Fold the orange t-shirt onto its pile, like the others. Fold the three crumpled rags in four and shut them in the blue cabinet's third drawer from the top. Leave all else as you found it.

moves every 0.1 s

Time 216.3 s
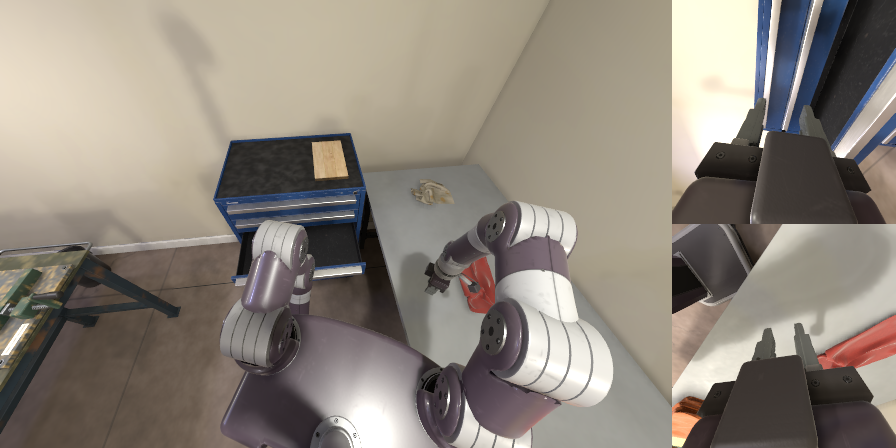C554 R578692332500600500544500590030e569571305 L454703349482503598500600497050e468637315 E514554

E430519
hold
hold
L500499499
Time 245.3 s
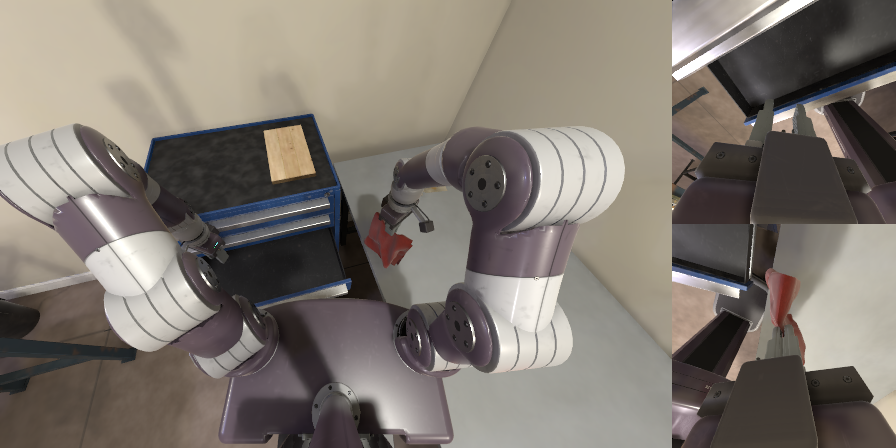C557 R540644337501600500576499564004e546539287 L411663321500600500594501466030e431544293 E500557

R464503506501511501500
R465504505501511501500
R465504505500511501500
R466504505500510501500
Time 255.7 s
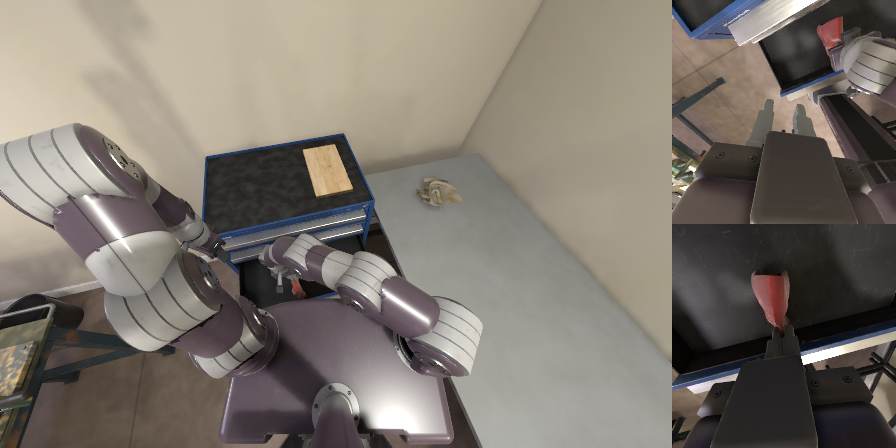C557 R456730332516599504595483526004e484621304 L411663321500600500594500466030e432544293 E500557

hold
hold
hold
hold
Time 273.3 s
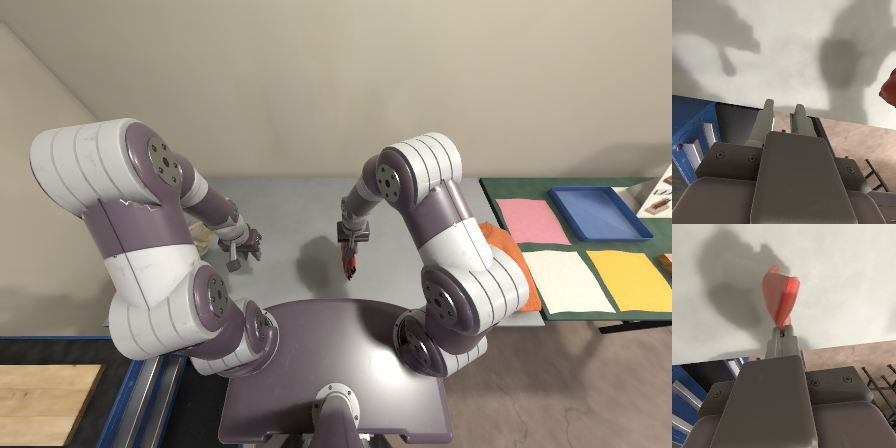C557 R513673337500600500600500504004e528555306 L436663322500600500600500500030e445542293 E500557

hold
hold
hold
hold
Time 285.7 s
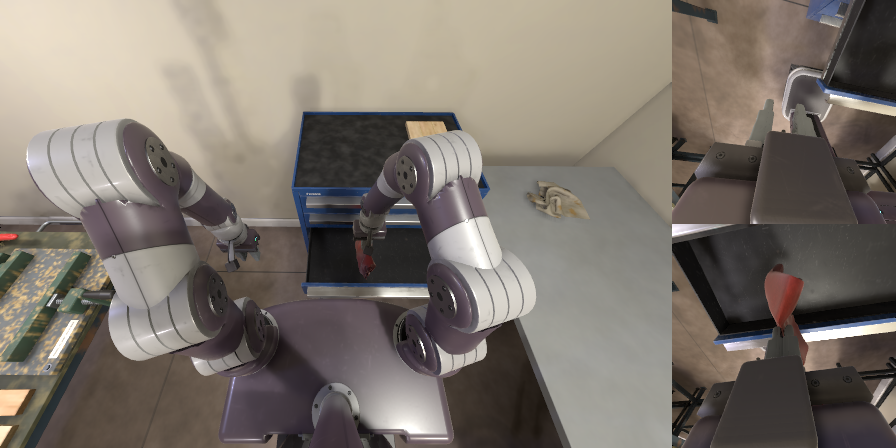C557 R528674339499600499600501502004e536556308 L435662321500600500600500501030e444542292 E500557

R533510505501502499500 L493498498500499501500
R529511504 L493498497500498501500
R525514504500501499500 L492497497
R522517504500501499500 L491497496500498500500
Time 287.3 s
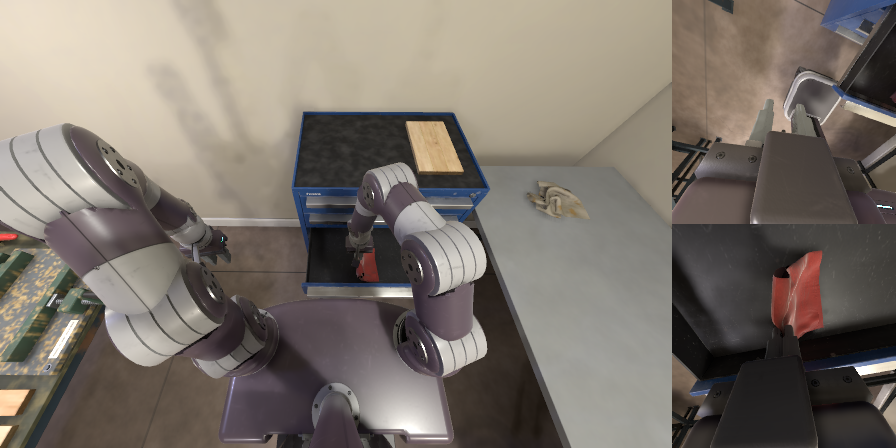C557 R523707344506600500600494499004e525585323 L416658317500600500599500516030e436540287 E500557

R472519500500500495500 L489497497
R472520500500500492500 L490497496500498500500
R472521499501499490500 L490497496500497500500
R473521499501499490500 L490496497500497500500
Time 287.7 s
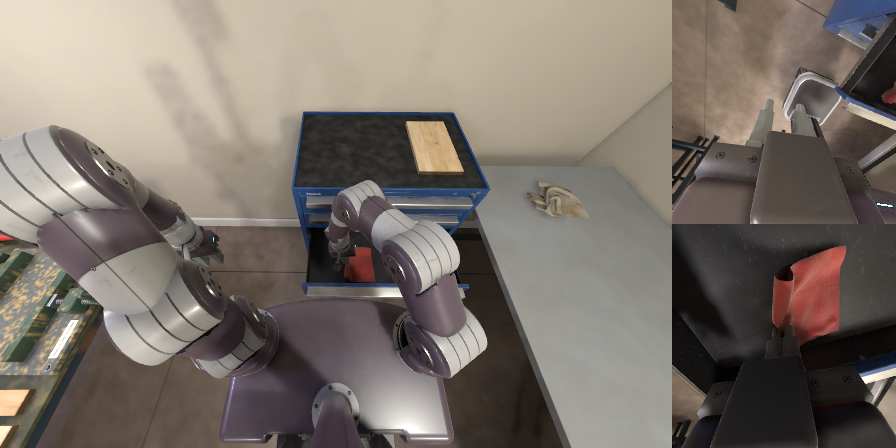C557 R510717344518598499598482499004e513596321 L411657316500600500598499520030e435541286 E500557

R476520499500500490500 L490497497
R479518500500500490500 L491497497500498501500
R483515500501500490500 L493497497499498501500
R486512500501499489500 L494497497500498500500
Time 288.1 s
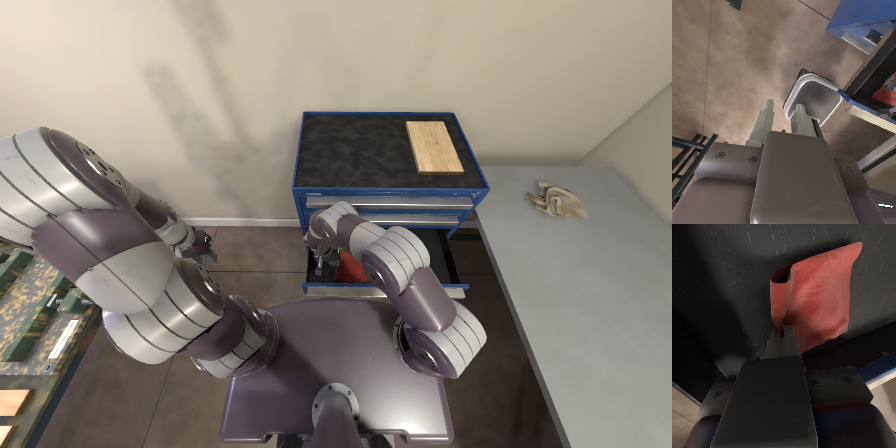C557 R500724344534594499594466499004e502610318 L407656315500600500597500523030e433541285 E500557

R489510500500499489500 L494497497500498500500
R492508500500500490500 L495497498
R495505500500500492500 L497498499500499500500
R497502499501500494500 L498499499500499500500
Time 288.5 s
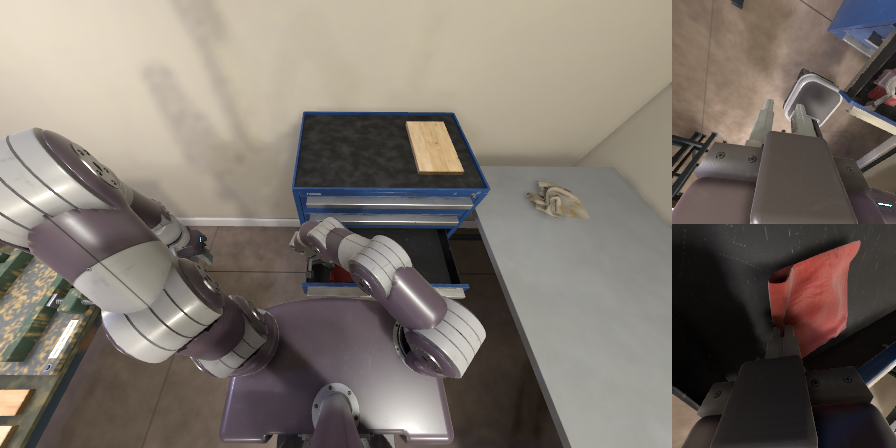C557 R496728344548588499588452499004e497622315 L404655315500600500597500525030e432541285 E500557

R499501499501500497500
hold
hold
hold
hold
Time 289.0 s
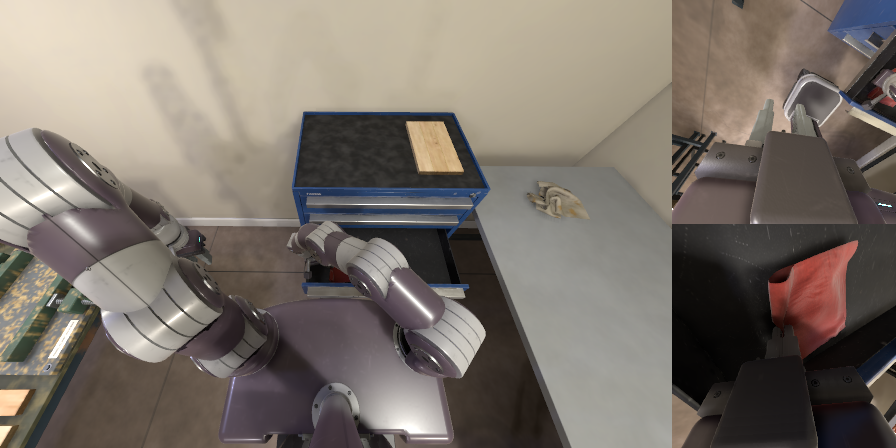C557 R496729344550587500587450499004e496624315 L404655314500600500597500525030e432541285 E500557

R499498499500500500508
R498498499500500500516
R497498500e496498502 Le500500501
R497497500e496496502
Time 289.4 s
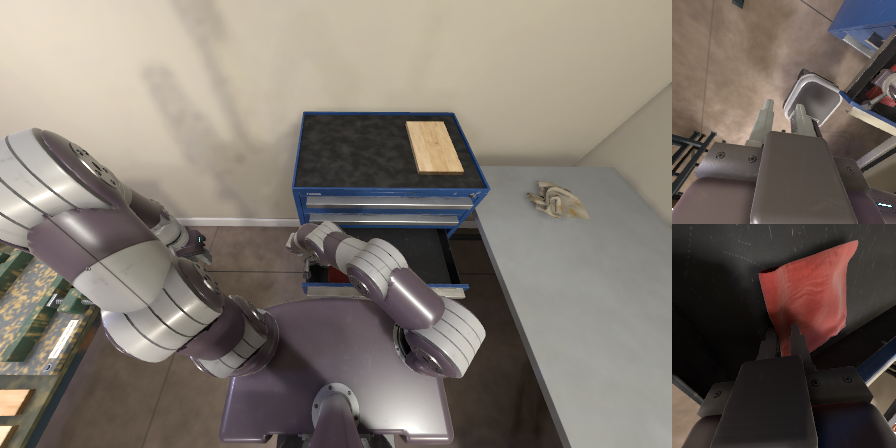C557 R495728344550587500587450499020e495623315 L404655314500600500597500525030e432541285 E500557

R494492499e494492502
R491487499e491487503 Le501501499
R490482499e489482503 Le500500500
R490480500e490480503 Le499499501
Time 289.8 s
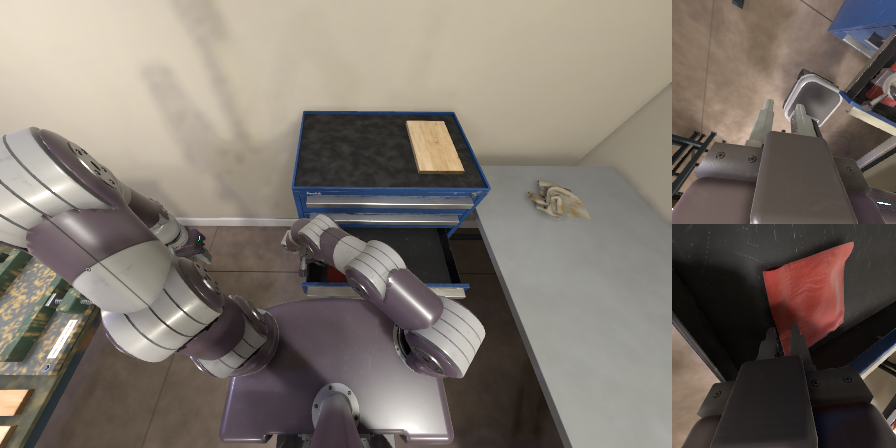C557 R492724344550587500587450499020e492617316 L404655314500600500597500525030e432540285 E500557

R495480499500500503500 L501499499
R502479497500500506500
R507473497500500509500
R511467496499500512503
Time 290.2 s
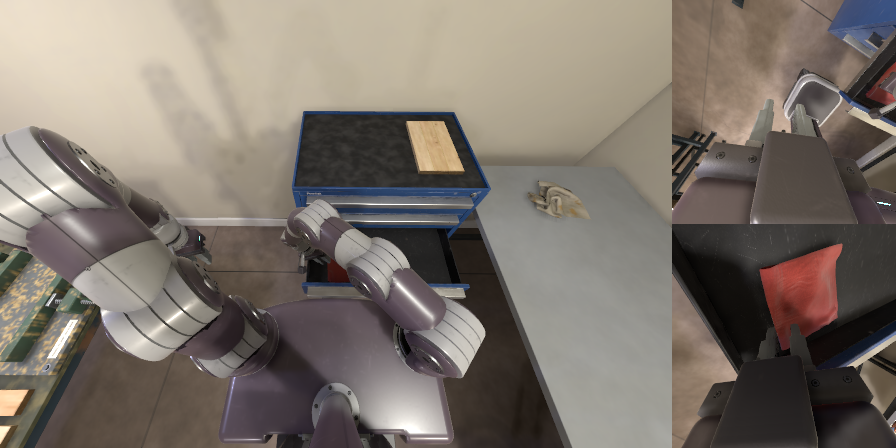C557 R491714343543590500590457499020e492603317 L404655314500600500597500525030e432540285 E500557

R514465496499500514500
R517465496500500515504
R520467496500501515500
R523468496499501515503
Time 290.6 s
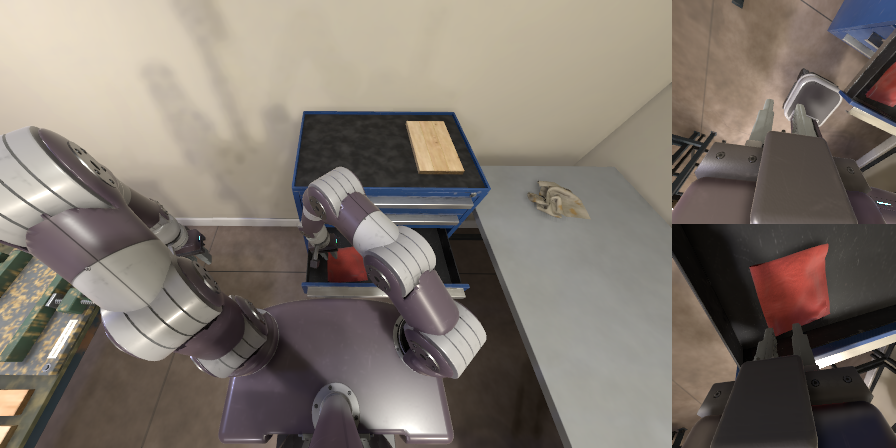C557 R498699342522597500597478499025e503581319 L404655314500600500597500525030e432540285 E500557

R525471497499500514500
R525474498500500513500
R522480499500500510500
R517487499500500507500
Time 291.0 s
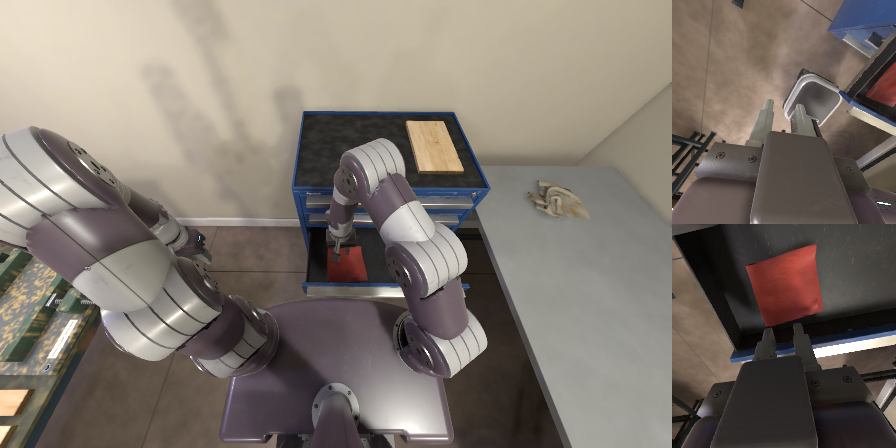C557 R507689341503600500600497500028e517567319 L404655314500600500597500525030e432540285 E500557

R510493499
R504497499500500501500
hold
hold
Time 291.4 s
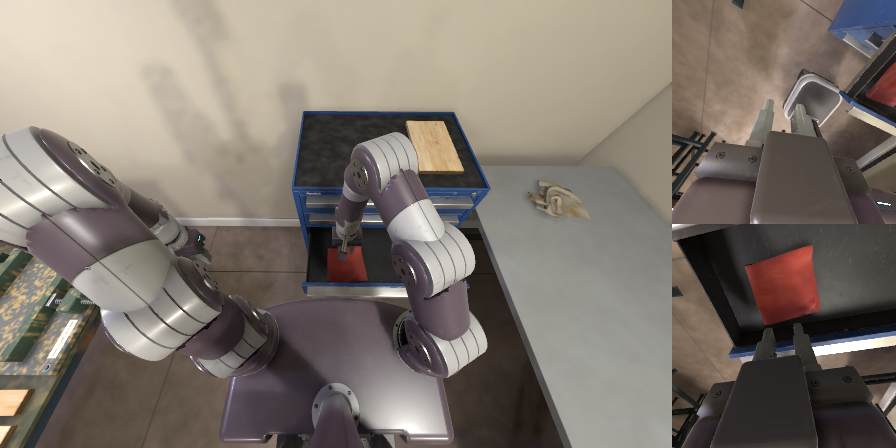C557 R510687341500600500600500500028e520565319 L404655314500600500597500525030e432540285 E500557

E501499
E514496
E538491
E569484
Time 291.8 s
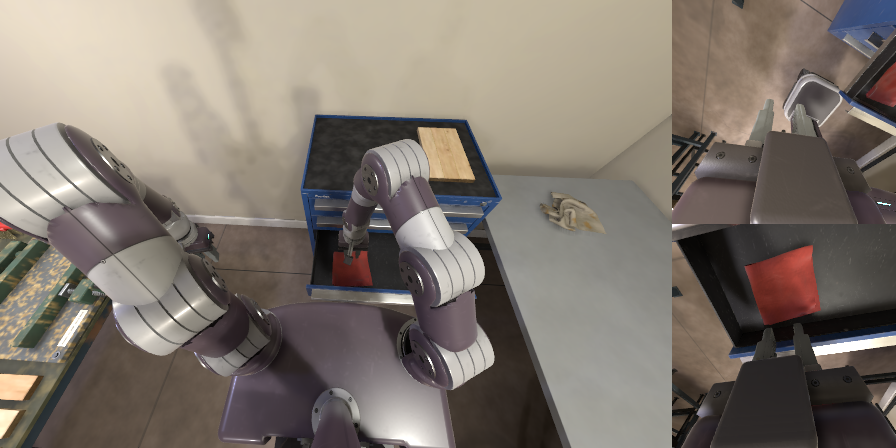C556 R518688340500600500600500491028e527565317 L411655322500600500599500517030e436541290 E505556

E600477
E627470
E647465
E659463
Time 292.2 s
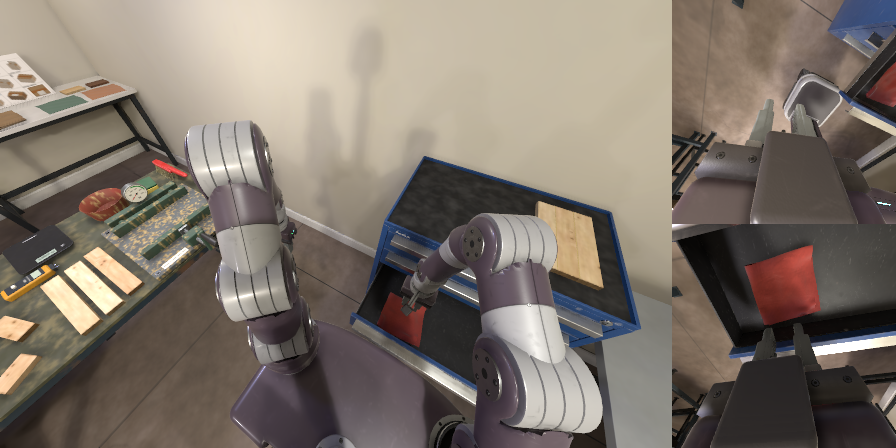C549 R570690314500600500581500442028e566568290 L469657354500600500594500465030e475543313 E535549

E662462
E655464
E639467
E614473
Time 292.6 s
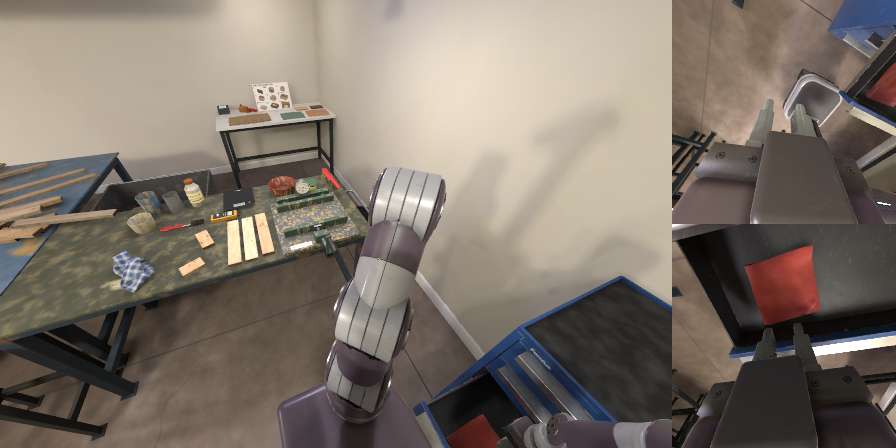C540 R607693254500600500530500405028e589571237 L549660347500600500553500415030e530546311 E572540

E584480
E551488
hold
hold
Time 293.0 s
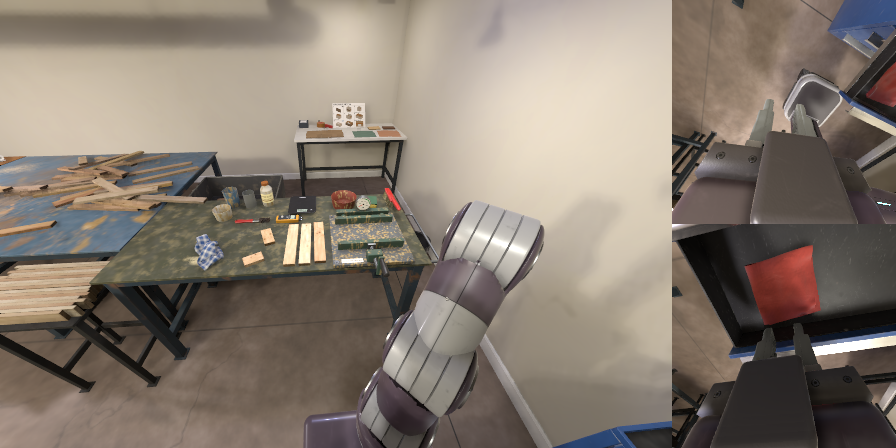C537 R609694229500600500508500400028e588572216 L574662332500600500533500406030e547547302 E586537

hold
hold
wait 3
R499496499e503496501 L499495499e500496500
R499490499e503489501 L499489499e500490500
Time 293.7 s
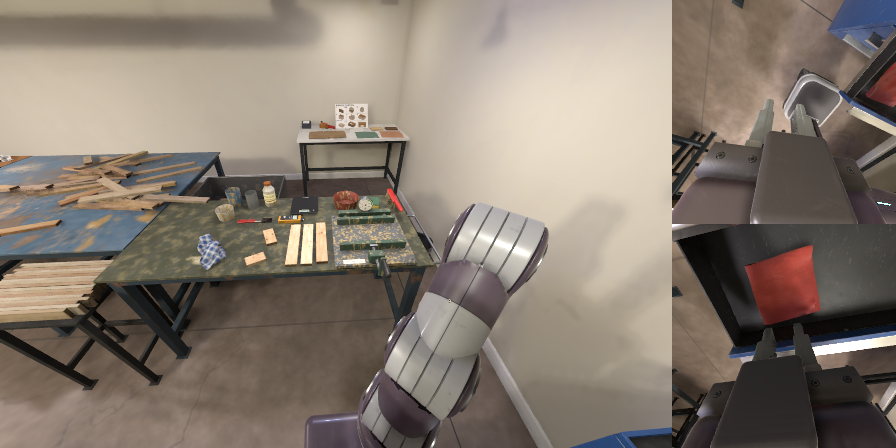C537 R609694228500600500507500400028e589571216 L575662332500600500532500405030e548547301 E586537

R499483499e502483501 L499483499e501483501
R499477499e499478500 L499477499e500478500
R499472499e498474498 L499472499e498475497
R499473499e498475499 L499473499e498476497
